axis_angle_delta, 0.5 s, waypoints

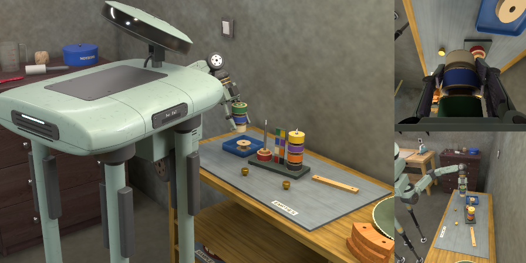R 695 92 174, -2 -50 -87, 100 -3 0, 57. Base. Camera -832 -916 866, 73 58 -37, 62 -79 0

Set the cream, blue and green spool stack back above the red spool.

position: 5.0 -6.8 6.0; rotation: -0.97 -0.12 0.22 0.2; gripper: 5.2
base: 0.0 0.0 0.0
